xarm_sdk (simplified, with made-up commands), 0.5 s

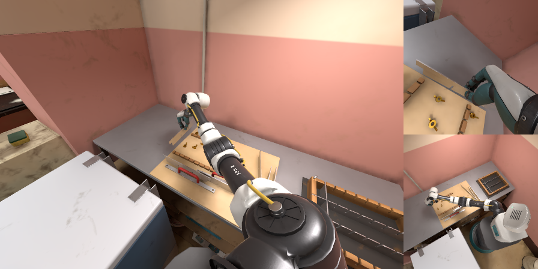R 620 -492 112, 0 0 -100, 97 25 0, 0, tips 15 37 124, 24 51 126, 6 52 125, -10 42 58, -22 41 52. Base. Head -45 38. Camera 68 -67 630, 53 -56 -64, -71 -70 2
arm.set_servo_cartesian([619.9, -491.9, 111.8, 179.9, -0.1, 104.4])
arm.set_gripper_position(0)
arm.move_thumb(15.3, 37.2, 124.4)
arm.move_index(23.9, 51.2, 125.9)
arm.move_middle(6.3, 51.7, 125.4)
arm.move_ring(-9.9, 41.7, 58.0)
arm.move_little(-21.8, 41.5, 52.3)
base.move(0.0, 0.0, 0.0)
head.move(-45.5, 38.1)

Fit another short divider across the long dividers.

arm.set_servo_cartesian([619.8, -491.5, 143.8, 180.0, -0.2, 104.4])
arm.move_thumb(15.7, 45.0, 122.1)
arm.move_index(22.8, 47.3, 124.2)
arm.move_middle(6.0, 48.5, 123.9)
arm.move_ring(-10.0, 41.1, 58.6)
arm.move_little(-21.5, 41.5, 52.2)
base.move(-0.1, 0.2, 0.0)
